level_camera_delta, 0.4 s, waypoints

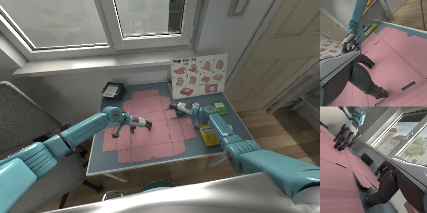R 86 628 435, -53 80 29, -71 -60 36, 28, tips 15 17 107, 16 76 108, 6 43 74. L -113 636 306, 0 100 2, -97 0 -24, 83, tips 15 2 124, 21 -96 125, 4 -95 125. Base. Camera 653, 0 80 60, 100 0 0

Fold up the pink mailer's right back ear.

R483478498500500502499t505502499i500499500m500500500 L496513495497500505502t500500500i500500500m500495502 B500500500
